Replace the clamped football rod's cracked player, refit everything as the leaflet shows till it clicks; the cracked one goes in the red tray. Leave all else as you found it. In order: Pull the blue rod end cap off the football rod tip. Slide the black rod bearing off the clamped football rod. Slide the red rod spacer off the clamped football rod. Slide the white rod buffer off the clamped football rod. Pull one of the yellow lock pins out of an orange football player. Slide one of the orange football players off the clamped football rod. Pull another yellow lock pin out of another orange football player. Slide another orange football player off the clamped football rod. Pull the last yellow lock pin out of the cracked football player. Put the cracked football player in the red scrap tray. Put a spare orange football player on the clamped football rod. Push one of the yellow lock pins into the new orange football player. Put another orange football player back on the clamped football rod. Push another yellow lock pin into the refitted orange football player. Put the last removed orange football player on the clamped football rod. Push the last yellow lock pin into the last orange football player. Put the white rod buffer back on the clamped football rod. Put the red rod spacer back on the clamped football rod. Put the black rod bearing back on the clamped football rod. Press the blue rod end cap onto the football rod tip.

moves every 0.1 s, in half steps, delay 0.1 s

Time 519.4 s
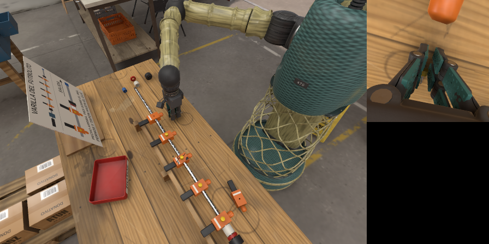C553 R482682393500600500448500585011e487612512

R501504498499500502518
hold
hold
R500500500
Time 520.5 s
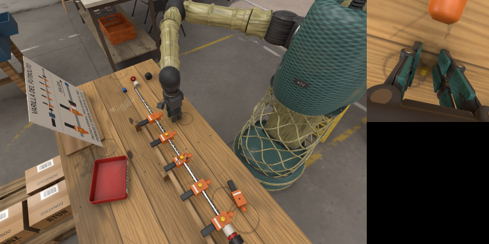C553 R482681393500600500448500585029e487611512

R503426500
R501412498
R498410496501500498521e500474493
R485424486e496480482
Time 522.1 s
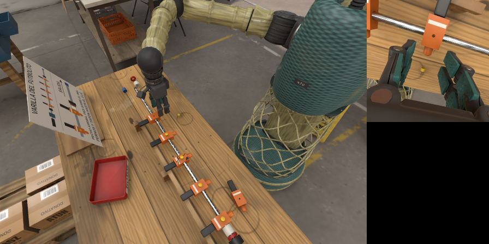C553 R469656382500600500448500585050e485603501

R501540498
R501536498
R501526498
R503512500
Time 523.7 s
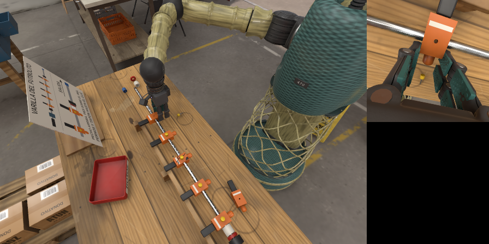C553 R469665382500600500449500586033e484605501

R486498525498500503500
R472498547e512512544
R459498564e517516558
R453500577
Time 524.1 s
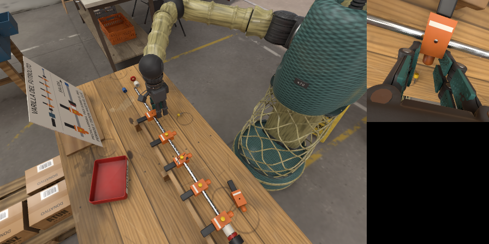C553 R465665389499600499449500586033e487607510

R452498581
R452498581
R453498580
R452498581
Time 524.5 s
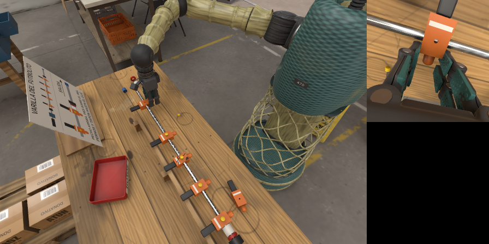C553 R454665407499600499449500586033e492609524

R450498580
R451498578
R453498580
R452498581
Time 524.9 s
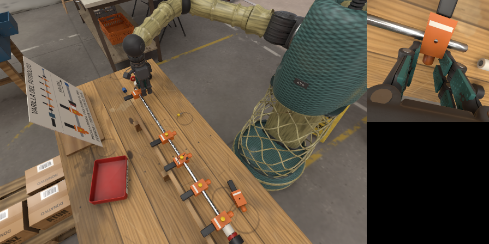C553 R444665425499600499449500586033e498611534

R454498578
R469500572
R491502566
R525506556503500500500
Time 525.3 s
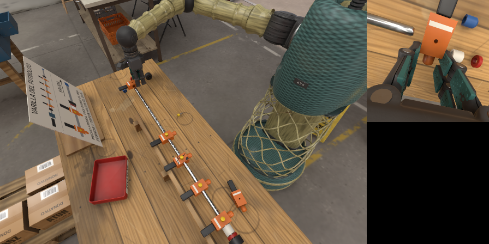C553 R435665442499600499449500586033e504613543

R551512548
R551530536501500498500
R536546522
R518556509
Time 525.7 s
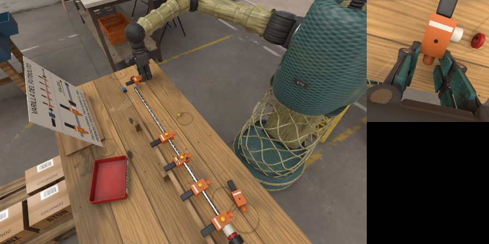C553 R444670452499600500449500586033e511616552

R506556502
R501542498
R501524498
R503512500
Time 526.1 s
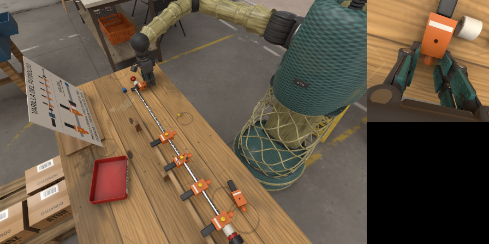C553 R445681452500600500449500586033e511618553

R503502500500500500517
hold
hold
hold
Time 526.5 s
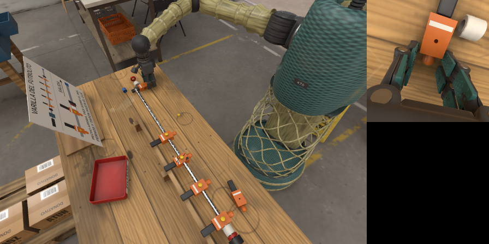C553 R445682452500600500449500586050e511618553

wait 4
R501498498
hold
hold
R501484498
R502466497500500500486
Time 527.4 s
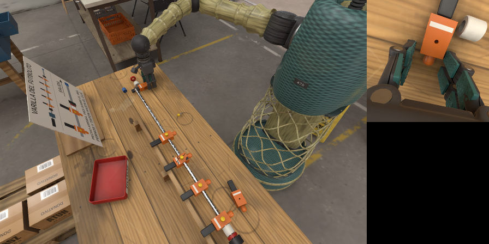C553 R445681452500600500449500586050e511617553

R507446490498500503500
R515436476497498508500
R529440452492498514500
R541450426486498519500
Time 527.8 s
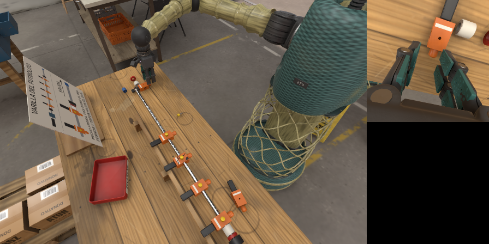C553 R448668447494600496448500585036e511616553

R549458412482498524500
R552460407481498526500
R553460405481496526500
R552460407481496526500e483496482
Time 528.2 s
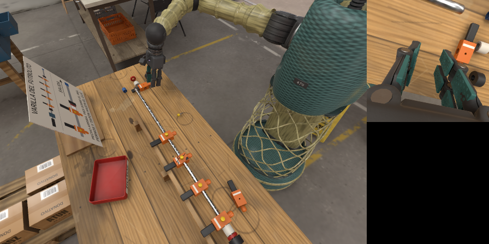C553 R459659427476596483446501584036e509614550

R547464408478498526500e483496480
R544472408477496528500e479496474
R539476412476496532500
R533484415476496532500
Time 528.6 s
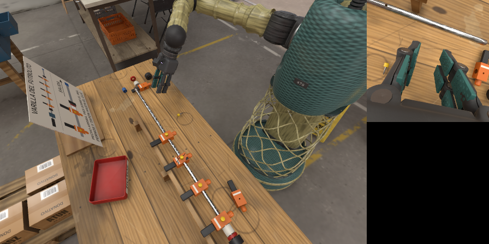C553 R468653407457584468444502583036e505613545

R525492424474496531500
R517500428474496531500
R514504431476496532500
R517504430476496532500
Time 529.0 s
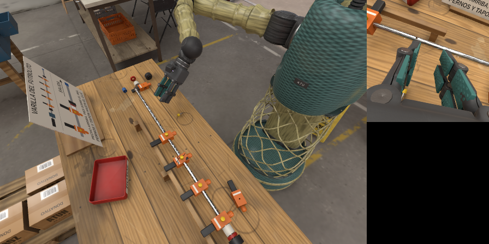C553 R473652391440565454441503581036e500613537

R516504432476496532500
R516504432476496532500
R515504434476496532500
R516504432476496532500e468530439
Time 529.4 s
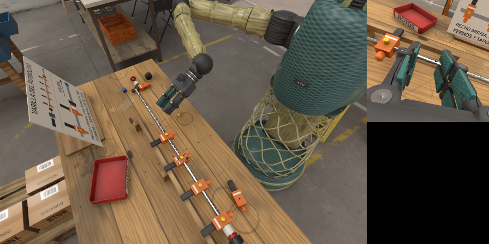C553 R476652378430544444438503579036e495615529

R516504432476496532500
R516504432476496532500
R515502436477498530500
R513504442480498527500
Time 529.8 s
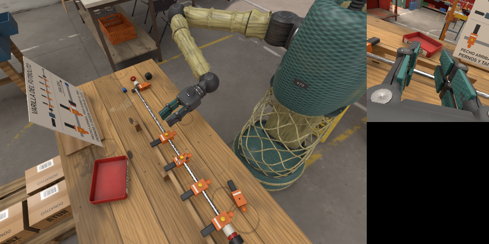C553 R479653362424514436436501577036e487622511

R510504457484498521500
R505504474489498514500
R504502488
hold
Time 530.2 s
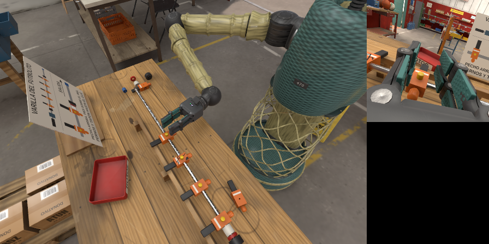C553 R481653355424500434434500576036e484626503

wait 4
R500500500
hold
hold
hold
R496508495500500500493
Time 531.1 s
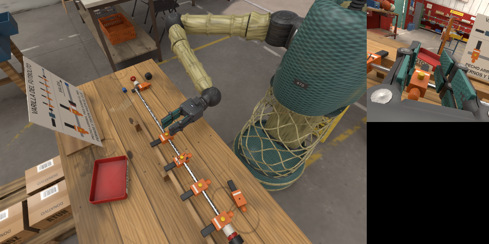C553 R481654355425500434434500575036e484626503

R491518488
R493522490e499514492
R498518493e500516493
R498510499
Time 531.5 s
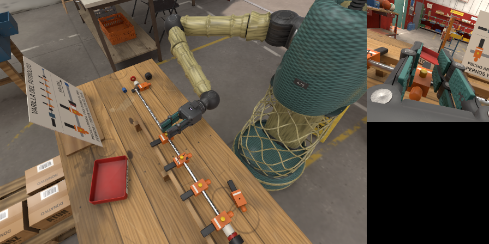C553 R479658354425500434434500575029e484629501

hold
hold
R503500500500500500471
hold
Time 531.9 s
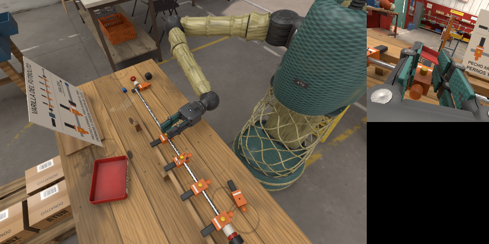C553 R479658354425500434434500575029e484629501

hold
R500498500
hold
hold
R500488500
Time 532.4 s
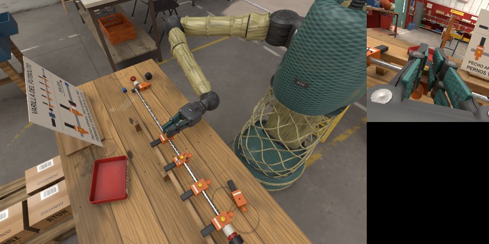C553 R479658353425500434434500575011e484629501

R500476500
R502456501
R502444501
R504454501504500498500
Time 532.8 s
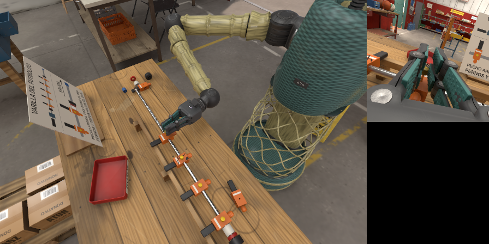C553 R479651354424500434434500576011e484626502

R508468503508500493500
R512484507514500485500
R516498509518500479500
R522506511524500475500
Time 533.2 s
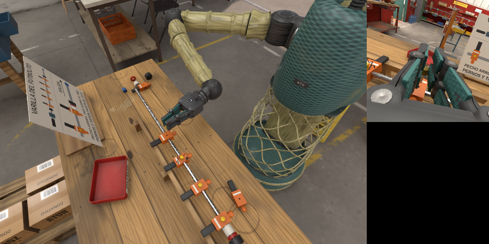C553 R482647355425514435434500576011e484620504

R522510514526500472500
R522510514526500469500
R522508514526500469500
R522508514527500470500
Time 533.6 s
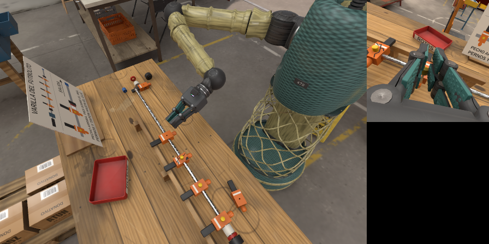C553 R486649358431541440434500576011e485613505

R523508512527500470500
R522508514527500470500e500478487
R520508513527500470500
R520510513527500470500
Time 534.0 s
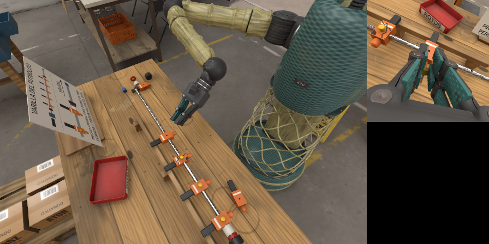C553 R491651361443566451434500575011e485608503

R520508513527500470500
R520514513526502469500
R516520512524504471500
R512528511524506471500
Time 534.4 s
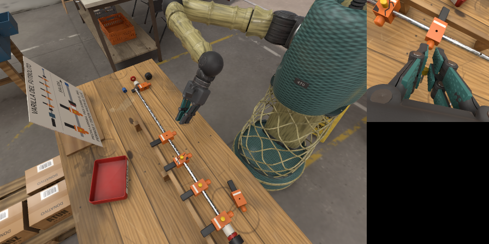C553 R495654364460585465435500576011e484603499

R510536507526508469500
R508542506523510470500
R505548504523512470500e491514468
R504550505522512471500e492520464
